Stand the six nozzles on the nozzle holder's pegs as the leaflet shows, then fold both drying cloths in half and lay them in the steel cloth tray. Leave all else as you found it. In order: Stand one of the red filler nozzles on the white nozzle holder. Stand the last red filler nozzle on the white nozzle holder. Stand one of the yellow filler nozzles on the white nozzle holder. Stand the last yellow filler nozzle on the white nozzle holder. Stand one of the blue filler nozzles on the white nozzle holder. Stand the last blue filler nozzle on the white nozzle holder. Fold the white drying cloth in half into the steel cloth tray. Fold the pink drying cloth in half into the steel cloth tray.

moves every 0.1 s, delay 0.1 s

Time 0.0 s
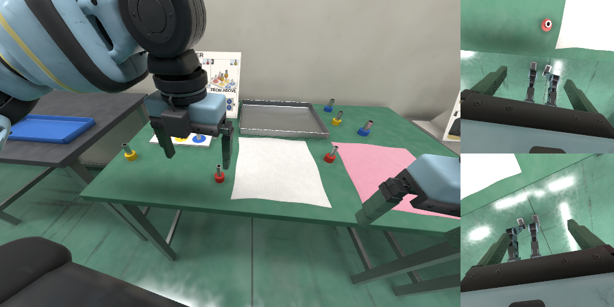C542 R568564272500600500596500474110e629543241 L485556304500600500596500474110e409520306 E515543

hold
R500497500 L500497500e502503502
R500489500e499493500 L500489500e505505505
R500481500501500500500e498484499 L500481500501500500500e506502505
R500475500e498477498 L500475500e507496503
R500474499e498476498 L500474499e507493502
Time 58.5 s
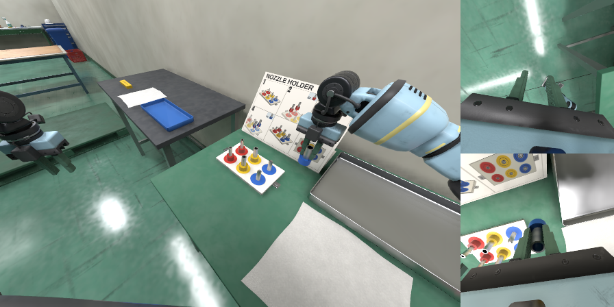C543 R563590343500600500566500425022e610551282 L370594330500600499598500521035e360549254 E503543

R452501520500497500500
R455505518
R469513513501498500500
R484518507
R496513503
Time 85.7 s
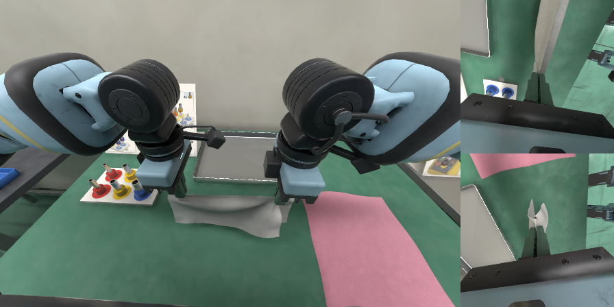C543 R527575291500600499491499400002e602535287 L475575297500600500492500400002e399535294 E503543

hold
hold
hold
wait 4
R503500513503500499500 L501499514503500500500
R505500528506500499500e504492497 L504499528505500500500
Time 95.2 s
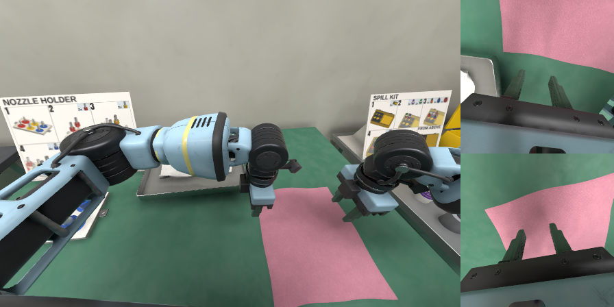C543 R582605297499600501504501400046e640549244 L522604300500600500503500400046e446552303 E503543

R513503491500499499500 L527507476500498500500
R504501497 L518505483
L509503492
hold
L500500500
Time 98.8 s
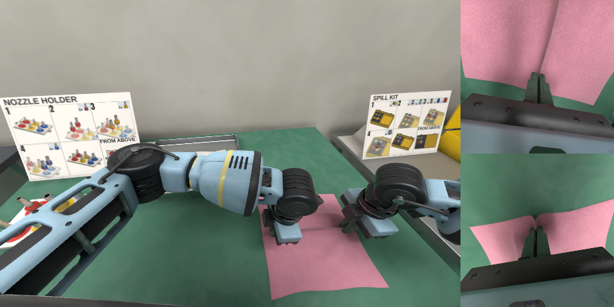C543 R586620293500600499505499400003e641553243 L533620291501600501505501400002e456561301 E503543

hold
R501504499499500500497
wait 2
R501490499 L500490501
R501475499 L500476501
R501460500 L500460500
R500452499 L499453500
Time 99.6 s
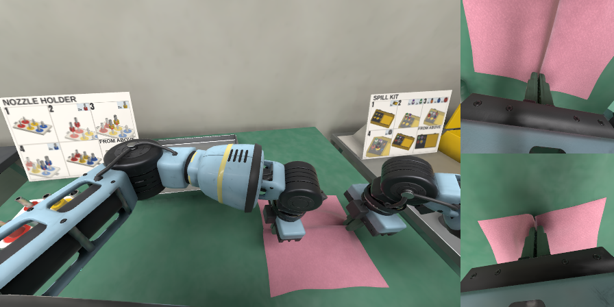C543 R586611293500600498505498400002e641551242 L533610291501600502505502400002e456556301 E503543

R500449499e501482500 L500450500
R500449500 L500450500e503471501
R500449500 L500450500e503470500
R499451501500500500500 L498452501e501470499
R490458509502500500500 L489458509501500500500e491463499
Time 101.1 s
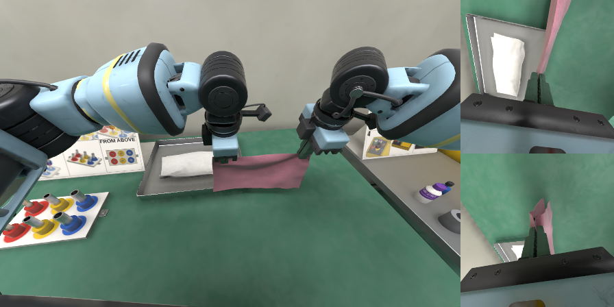C543 R548575327498597523507523403002e617536277 L496575324498597525507525404002e422532301 E503543

R457501539509499501500 L457500535508499501500
R457501538509499501500 L457500535508498501500
R458501538509499501500 L457500535508498501500e469501488
R458501538510499501500 L458499535508499501500e472502488
R458501539510499501500 L458499536509499501500
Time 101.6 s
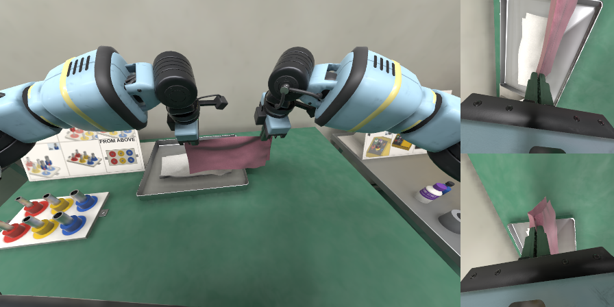C543 R525575348496593537509537408002e596536290 L473574343496592539509539408002e404534296 E503543

R458501539509499501500 L458499536509499501500
R458501538509500501500 L458500535508499501500
R458501538509499501500 L457499535508499501500
R459503537509499501500 L458500534508499501500
R463509532508499501500 L463507529508499501500
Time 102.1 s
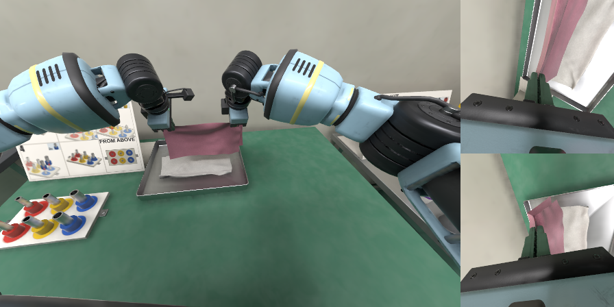C543 R501575370493585552509552415002e565537297 L448574365493585553510553416002e390538289 E503543

R470517524507499500500 L469516521507499501500
R484526508504500500500 L483525505503500500500
R497532492500500500500 L496532490498500500500
R504533480495500500500 L504533478494500500500
R505531474492500499500 L505530473492500499500
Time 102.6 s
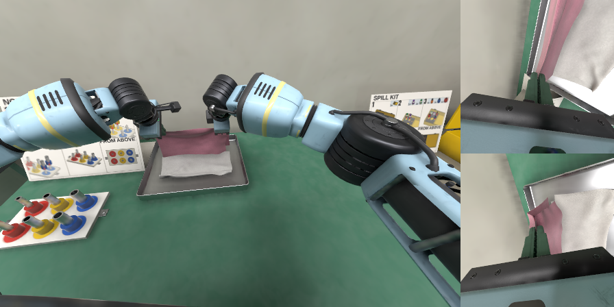C543 R493588372493584554510555417002e558544297 L440587365493584554510555417002e384545285 E503543

R504530471490500499500 L503530471490500498500
R503530471489500498500 L503530470489499498500e494506495
R504530471490500498500 L504529470489499499500
R504529471490500499500 L505528471490500499500
R504527472489500499500 L504528472490500499500
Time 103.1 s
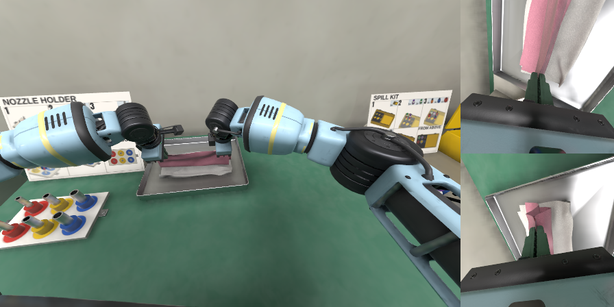C543 R494604356495592538511539408002e563551297 L442603349495592538512539409002e382549283 E503543

R503525474489500499500 L503526473489500499500
R503522477490500498500 L502522476489500498500
R503519480490500499500 L502518480490500498500
R502515482491500499500 L502515483491500499500
R502512485492500499500 L502513486493500499500
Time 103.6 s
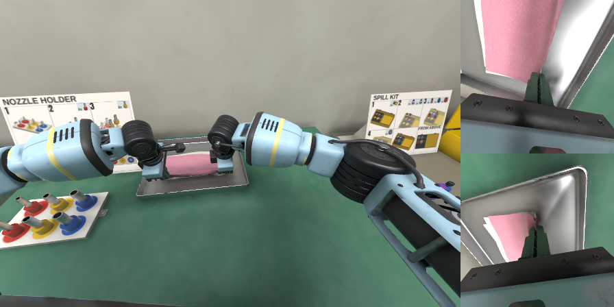C543 R496614345497597522511522403002e565556297 L443613338497597522512523403002e381553282 E503543

R500507491 L501508492496500500500
L500503497498500500500
hold
hold
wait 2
R500500500500500500522 L500500500500500500522
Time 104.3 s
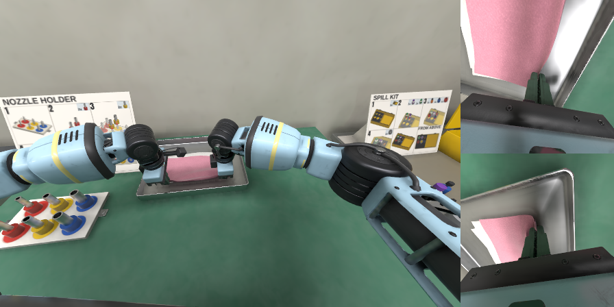C543 R496617342497598517511517402002e565558297 L444616335497599517512517402002e381554282 E503543

hold
hold
hold
R501497498 L501496497
R502490492 L501489492
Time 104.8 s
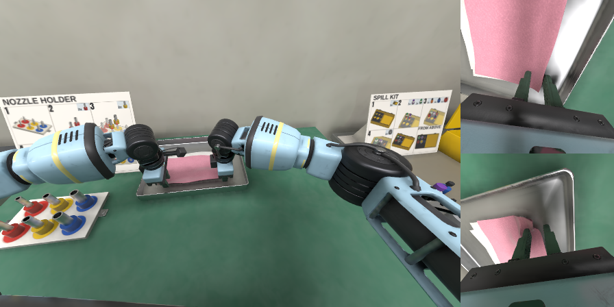C543 R496617342498598517511517402024e565558297 L444616335497599517512517402024e381554282 E503543

R502479488 L502479488e494487496
R501468487 L502469486
R502462485498499499536 L502463484498500500536
R503461479494499499500 L503462479495500499500
R504462474492500499500 L504464474492500498500
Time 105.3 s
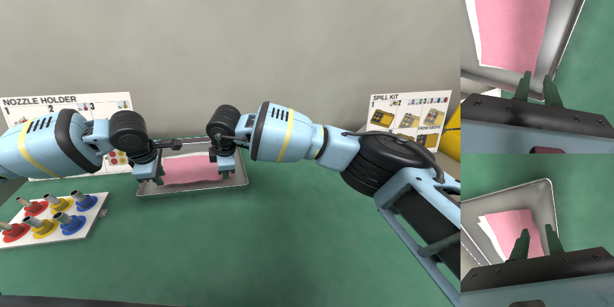C543 R497600333498599514512514402045e569549297 L445599327498599514513515402039e378547280 E503543

R504466471491500498500 L504467471490500498500
R503471473491499498500 L504472472491500499500
R503478479492499499500 L503479479493500499500
R502486486495500499500 L502487487495500499500
R501494494497500499500 L501494494
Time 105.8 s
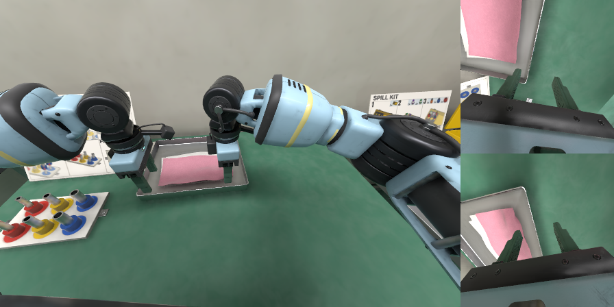C543 R499586321500600501513501401060e570543297 L446586314500600501513501401060e377542279 E503543

hold
L500500500
hold
hold
hold
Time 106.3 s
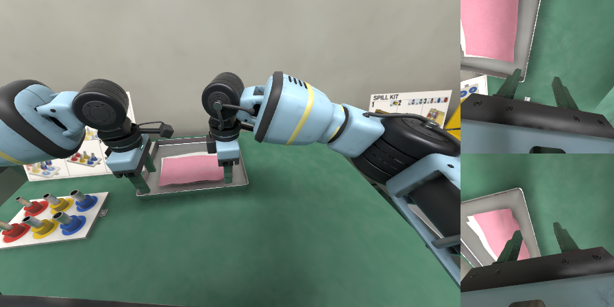C543 R499586321501600499513499401060e570543297 L446586314500600500513500401060e377542279 E503543

hold
hold
hold
hold
hold
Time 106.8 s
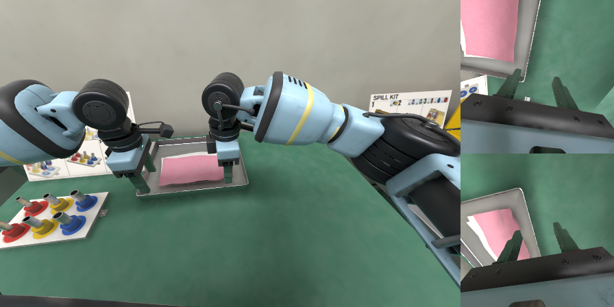C543 R499586321501600499513499401060e570543297 L446586314500600500513500401060e377542279 E503543

done
